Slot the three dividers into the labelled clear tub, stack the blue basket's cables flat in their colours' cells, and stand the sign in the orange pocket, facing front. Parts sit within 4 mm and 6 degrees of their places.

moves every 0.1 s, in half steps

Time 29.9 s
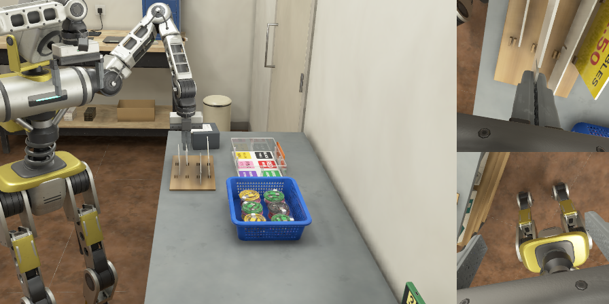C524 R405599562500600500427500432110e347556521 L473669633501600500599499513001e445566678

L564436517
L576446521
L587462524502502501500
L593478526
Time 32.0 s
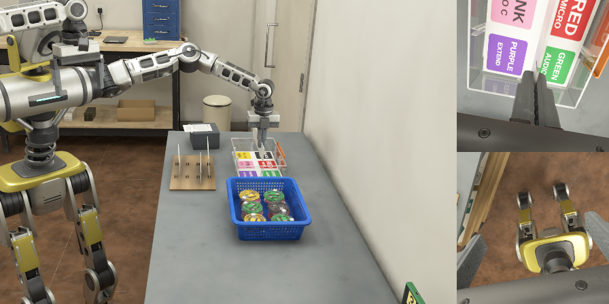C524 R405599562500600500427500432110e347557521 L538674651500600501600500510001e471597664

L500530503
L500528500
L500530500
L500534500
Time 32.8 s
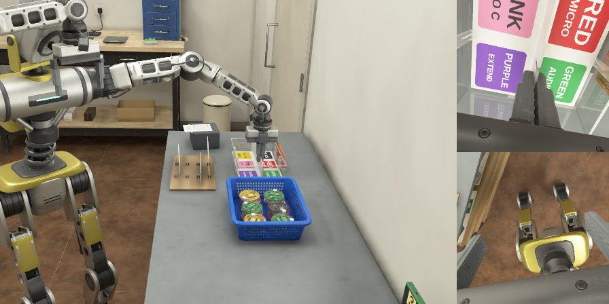C524 R405599562500600500427500432110e347557521 L538689651500600500599500510001e473604661

L500520500e509496472
hold
hold
hold
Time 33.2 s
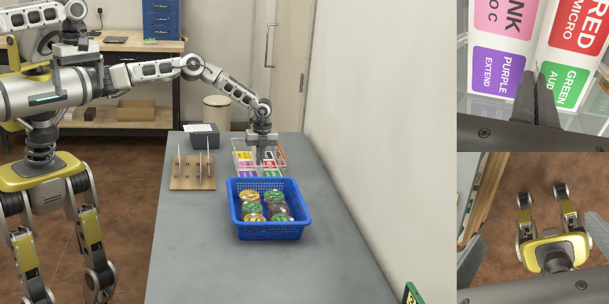C524 R405599562500600500427500432110e347556521 L538691651500600500599500510001e474603657

L500500500500500500515
hold
hold
hold
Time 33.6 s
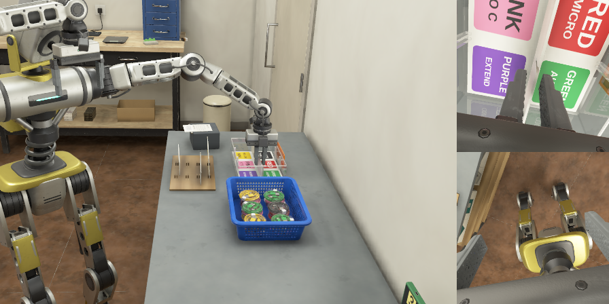C524 R405599562500600500427500432110e347556521 L538691651500600500599500510016e474603658

L500496500
L500476500
L497450500
L483434503
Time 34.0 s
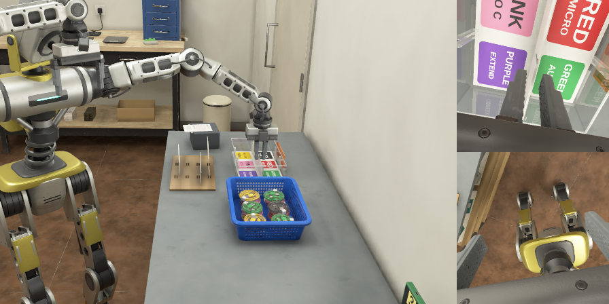C524 R405599562500600500427500432110e347556521 L538684651501600500599499510016e473600659

L468430503500500500518
L449440505e465428534
L432454507e458418524
L420464511502498501500
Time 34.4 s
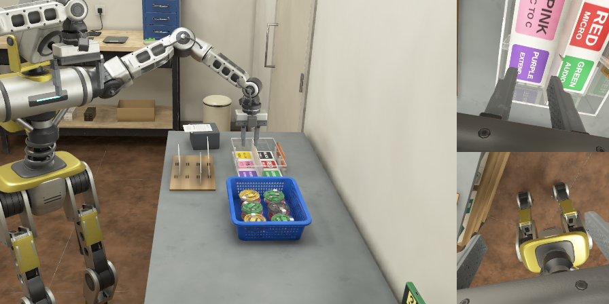C524 R405599562500600500427500432110e347557521 L525672652501600500599499510034e465584667

L409470512
L401476514500498503500
L398482514
L396488513
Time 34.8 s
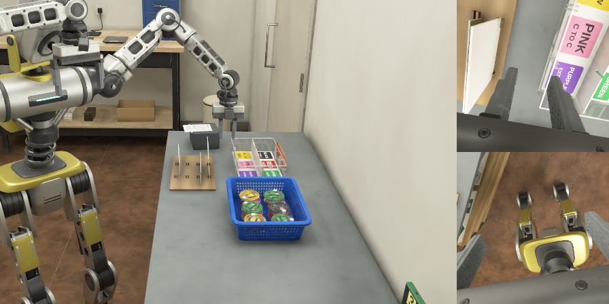C524 R405599562500600500427500432110e347557521 L504668655500600500599500511034e452569673

L394494512
L396496513500498500500e436456513
L396496513e430470528
L396496513500498503500e425484541
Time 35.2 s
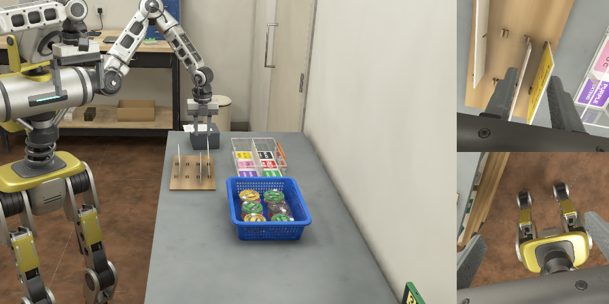C524 R405599562500600500427500432110e347557521 L481667658501600500599499512034e437560677

L396496513e421494546
L407498511e424500543
L431502509e442506534
L456506505e465508524
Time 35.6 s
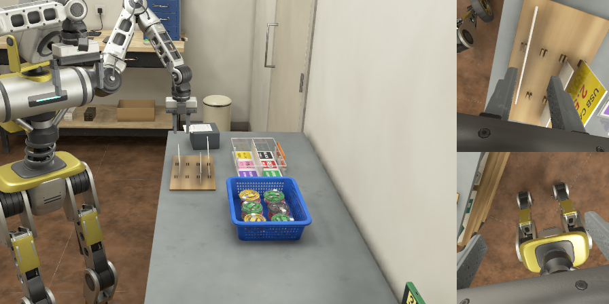C524 R405599562500600500427500432110e347557521 L463667661500600500599500513034e421559686

L480506503e486504512
hold
L500500500500498500500
hold
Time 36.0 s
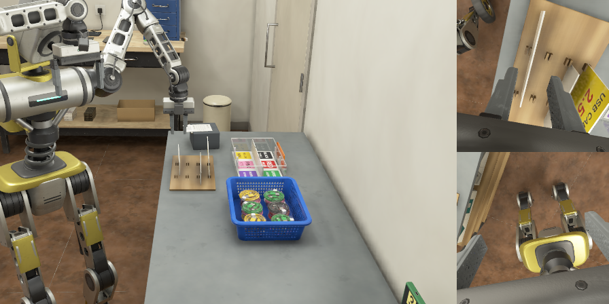C524 R405599562500600500427500432110e347557521 L462667661500600500599500514034e420560687

hold
L503524500500502500486e519516511
L501550498e539530518
L501566498e553534512
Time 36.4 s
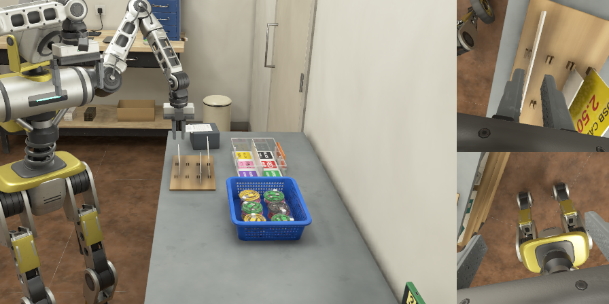C524 R405599562500600500427500432110e347557521 L462674661500600500599500513020e424563689

L500568500e560530499
L498558499
L498548499
L500540500
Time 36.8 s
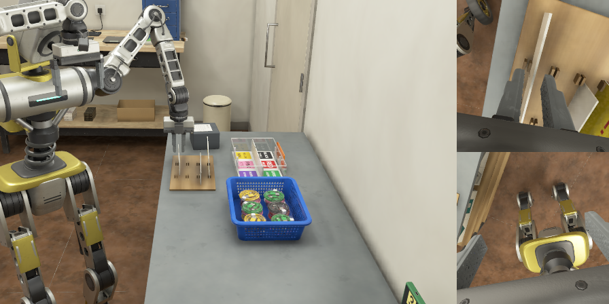C524 R405599562500600500427500432110e347557521 L462687660500600500599500513020e436570689

L502534501
L502520501
hold
hold
L498500499500500500480
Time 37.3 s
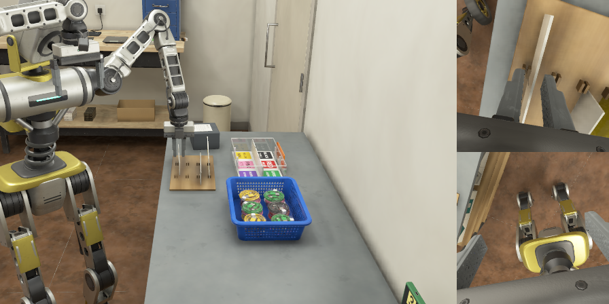C524 R405599562500600500427500432110e347557521 L462690661500600500599500513020e439573689

hold
L500500500
hold
hold
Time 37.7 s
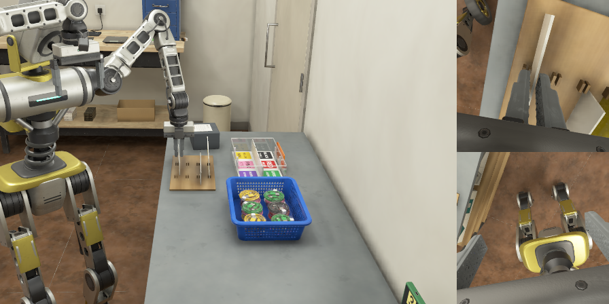C524 R405599562500600500427500432110e347557521 L462690660500600500599500513002e439573689

hold
hold
hold
L500476500
L500450500
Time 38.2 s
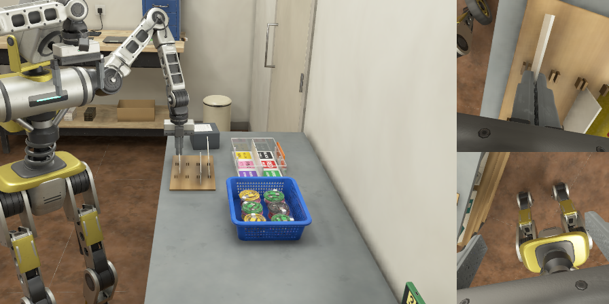C524 R405599562500600500427500432110e347557521 L462687661500600500599500513001e438571689

L500426500
L504412501500498500500
L527408497500484500500
L552414496500468500500e461506523
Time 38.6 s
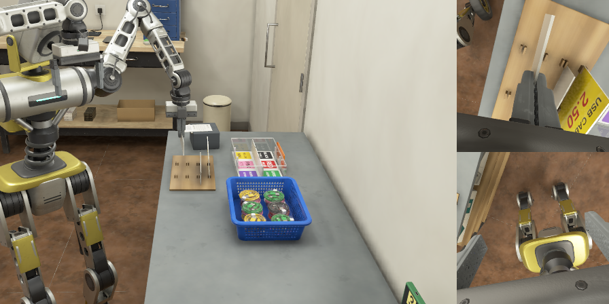C524 R405599562500600500427500432110e347557521 L466668660500600501598500521001e424563689

L572424496499456502500e489534534
L585436496499448502500e524528515
L591456495500444500500
L594476494500442500500
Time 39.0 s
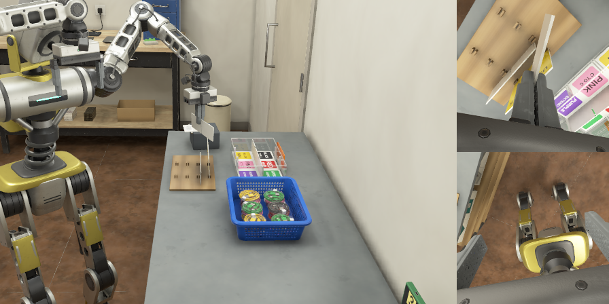C524 R405599562500600500427500432110e347557521 L484656659500600500582500557001e427567692

L594498494500442500500
L594516494500442500500
L594530494501442498500
L594536494501442498500
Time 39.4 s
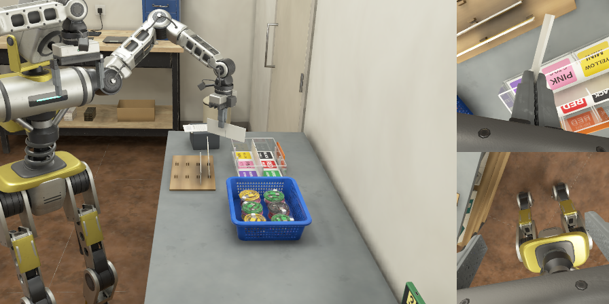C524 R405599562500600500427500432110e347557521 L504659658499600500550501586001e443573686

L594536494501442498500e573544465
L594536494500442497500e571550461
L589534494500446497500e564556463
L584532494501450498500e557560463
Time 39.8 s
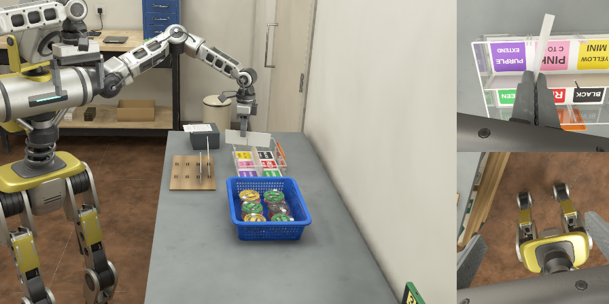C524 R405599562500600500427500432110e347557521 L524667656499600499511501599001e459584678

L568534498501458498500e549554464
L552538501501468498500e536542464
L533528499500482497500e522528477
L514512498500494497500
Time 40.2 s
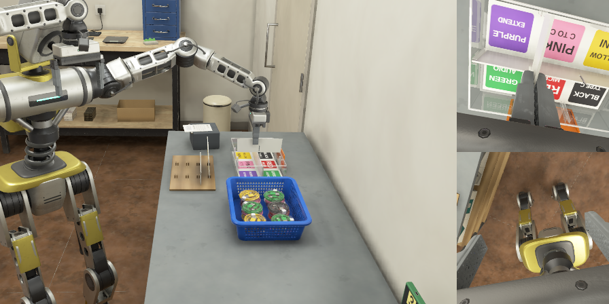C524 R405599562500600500427500432110e347557521 L533673656499600500490500600001e467594671

L503502500
L500500500501500498500
hold
hold
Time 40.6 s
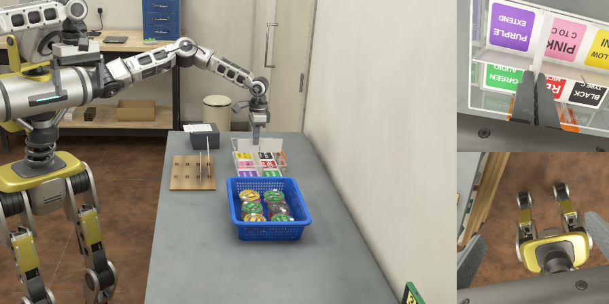C524 R405599562500600500427500432110e347557521 L533673656500600500490500600001e467594671

L500508500
L499520502
L499528502500498500500
L500528500
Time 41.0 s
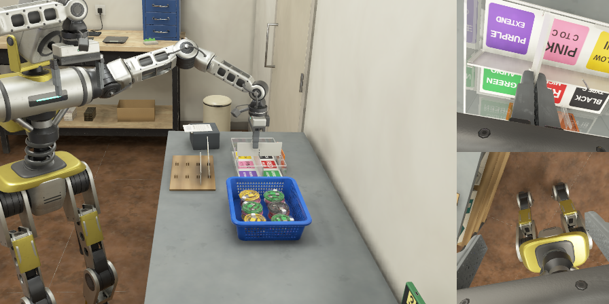C524 R405599562500600500427500432110e347557521 L533677656500600500490500599001e468595670

L500530500
L502532501
L502536501
L501538498
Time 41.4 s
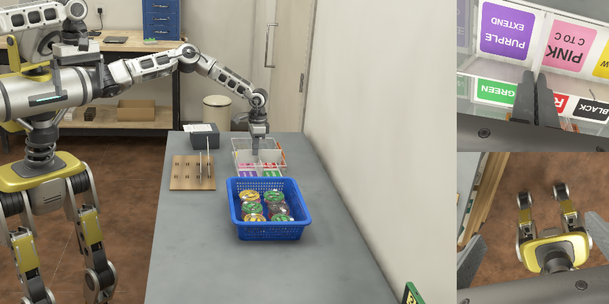C524 R405599562500600500427500432110e347557521 L533685656500600500489500599001e469598669

L500538500
L500534500
L500524500
L500510500
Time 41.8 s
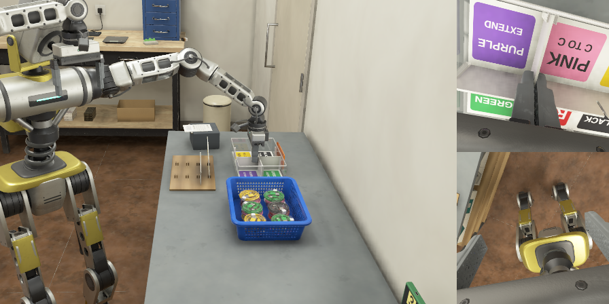C524 R405599562500600500427500432110e347557521 L533691656500600500490500599001e471602667

L500502500
hold
L500502500500500500515
hold
hold
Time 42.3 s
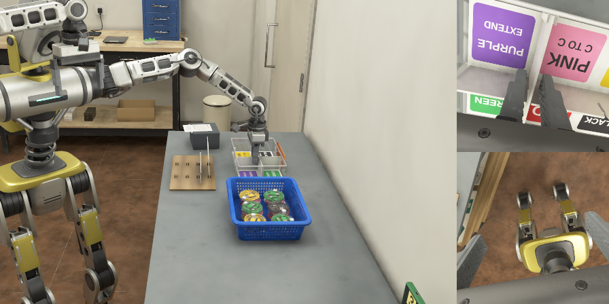C524 R405599562500600500427500432110e347557521 L533691656500600500490500599016e471602667

L500484500
L500458500
L494440495500504500500
L484436491500512500510
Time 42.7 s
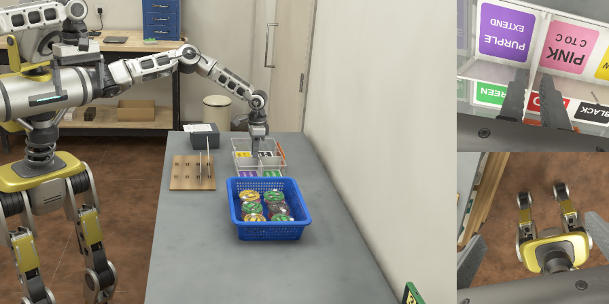C524 R405599562500600500427500432110e347557521 L533684656500600500491500600016e469598669

L470448483500528500500
L456464475502544501500
L448476469502552501500
L445482467500554500500
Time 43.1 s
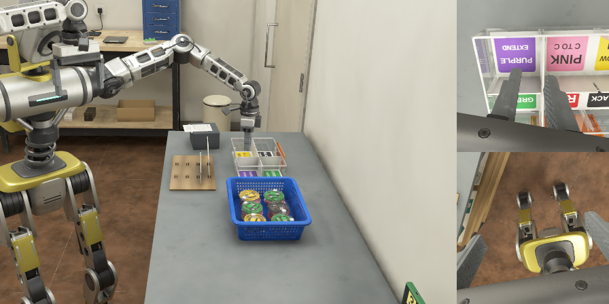C524 R405599562500600500427500432110e347557521 L524675651500600500520499598026e463591676

L443484466499554502500
L442482467500554503500
L442482467502554501500
L443484466500554500500
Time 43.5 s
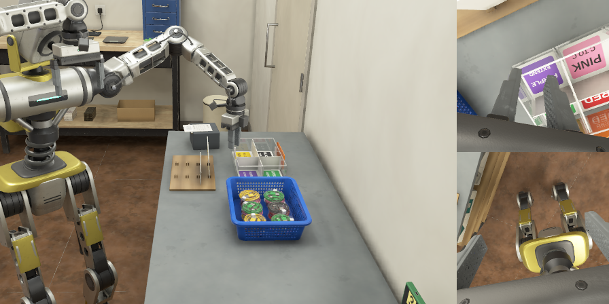C524 R405599562500600500427500432110e347557521 L512671643500600501558499582026e458585680

L443486466499554502500
L443486466499554502500
L447486468500552500500
L448488469502550501500
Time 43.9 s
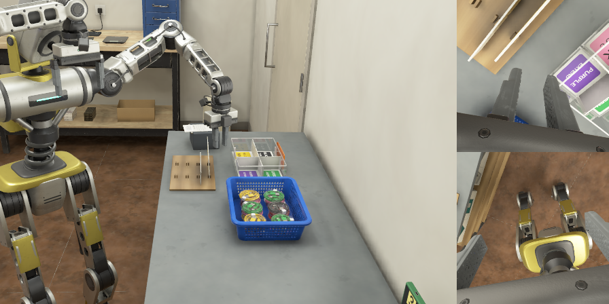C524 R405599562500600500427500432110e347557521 L499668636501600500585499552026e454580682

L447492471500550503500
L445494467499552502500
L450498470499548502500
L461504476500538500500
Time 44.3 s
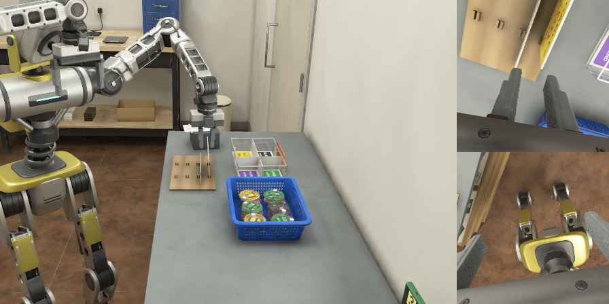C524 R405599562500600500427500432110e347557521 L488667630500600501599500516026e452579683

L476506485500522500500
L489504494499508502500
hold
hold
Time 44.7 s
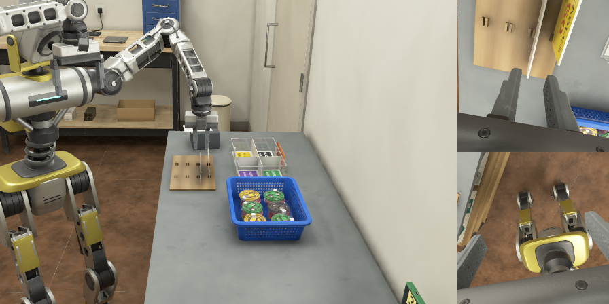C524 R405599562500600500427500432110e347557521 L484668628500600500600500506026e452579683

L500504500500500500494
L501524498
L501546498
L501562498
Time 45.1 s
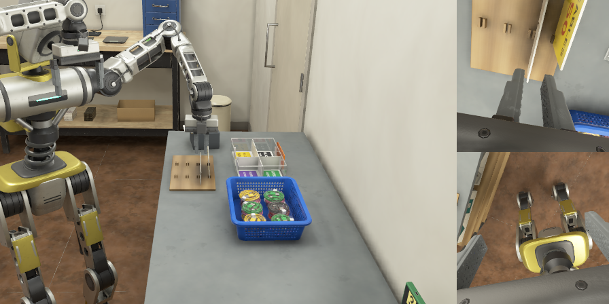C524 R405599562500600500427500432110e347557521 L485673628500600500600500506020e454582682

L500568500e527534490
L500560500
L500546500
L500538500
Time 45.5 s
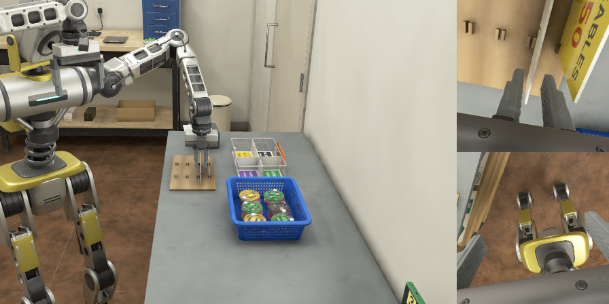C524 R405599562500600500427500432110e347556521 L485686628500600500600500506020e459590681

L500534500
L500522500
hold
hold
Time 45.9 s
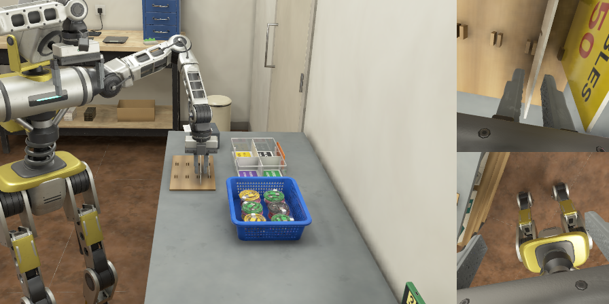C524 R405599562500600500427500432110e347556521 L485690628500600500600500506020e460594681

L500498500500500500480
hold
hold
hold
hold
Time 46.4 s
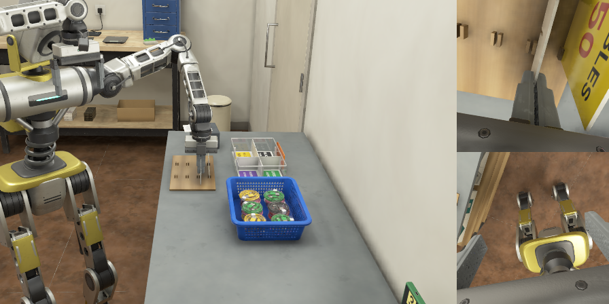C524 R405599562500600500427500432110e347556521 L484690628500600500600500506001e460594681

hold
L500478500
L500450500
L500426497
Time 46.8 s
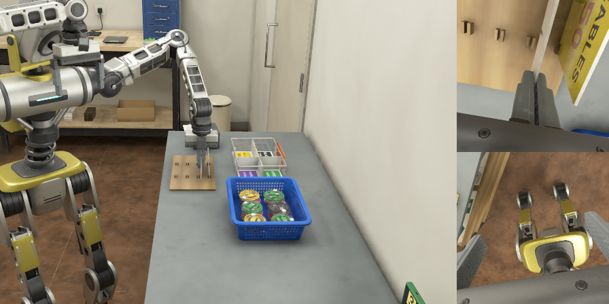C524 R405599562500600500427500432110e347556521 L485685628500600500600500506001e459589681

L498410499
L502400501
L504400505502502501500
L513420517502514501500
